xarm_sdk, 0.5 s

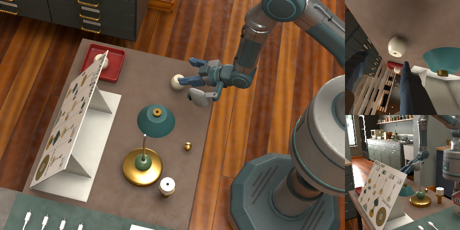R 585 152 850, 74 20 -65, -27 96 -1, 76. Base. Camera 187 976 2241, 22 -43 -88, -81 -58 8
arm.set_servo_cartesian([584.8, 152.0, 850.5, -179.1, 49.7, -163.9])
arm.set_gripper_position(714)
base.move(0.0, 0.0, 0.0)

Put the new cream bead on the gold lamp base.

arm.set_servo_cartesian([592.6, 157.4, 834.1, -179.1, 49.7, -163.4])
